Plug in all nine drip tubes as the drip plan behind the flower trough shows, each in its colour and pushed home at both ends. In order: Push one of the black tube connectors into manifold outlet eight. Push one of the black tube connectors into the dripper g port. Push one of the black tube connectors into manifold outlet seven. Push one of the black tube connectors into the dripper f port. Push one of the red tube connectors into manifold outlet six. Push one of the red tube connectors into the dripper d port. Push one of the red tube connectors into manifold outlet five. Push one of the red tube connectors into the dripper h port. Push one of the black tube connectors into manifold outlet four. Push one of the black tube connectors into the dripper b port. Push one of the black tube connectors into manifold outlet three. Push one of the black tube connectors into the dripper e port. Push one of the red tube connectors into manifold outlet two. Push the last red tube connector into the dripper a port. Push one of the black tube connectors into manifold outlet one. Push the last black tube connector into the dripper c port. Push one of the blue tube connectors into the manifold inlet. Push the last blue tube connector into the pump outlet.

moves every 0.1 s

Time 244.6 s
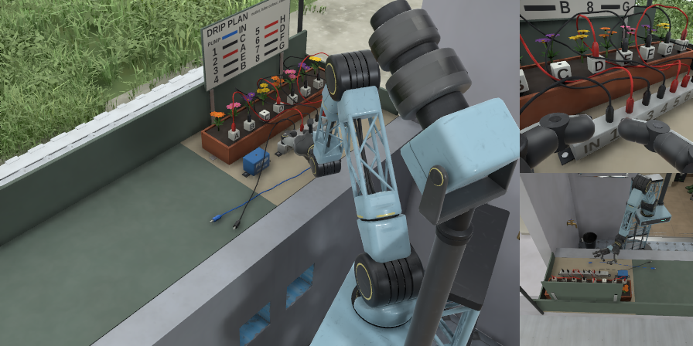C541 R537812662477529593597504523022t500476658i530623658m500522660r470624658e558686552

R488480461480499503500
R480486454478499503500
R472492449476499503500
R468496446475500504500
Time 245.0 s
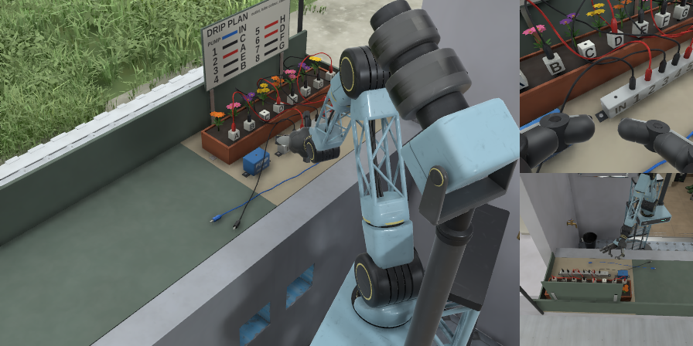C541 R530807643474553581597516521022t500476658i530624657m500522660r470624657e563671530

R465498445474502505500
R463501444473503505500
R461503444473504504500
R461505445474505503500
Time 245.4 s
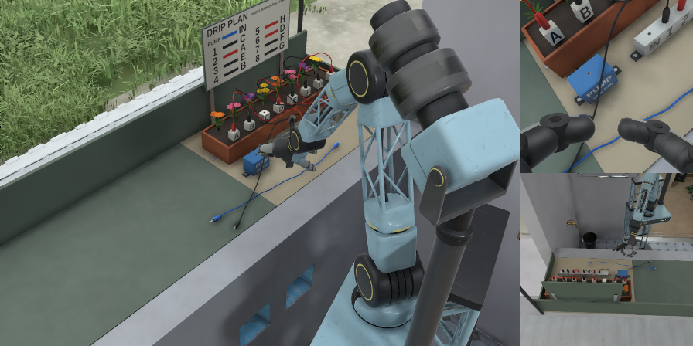C541 R515807619473576559596529507022t500476658i530624657m500522660r470624657e565664514

R463505451477506501500
R468506458481506500500e484499487
R469506460481507499500e486500492
R471507461482507498500e484501495
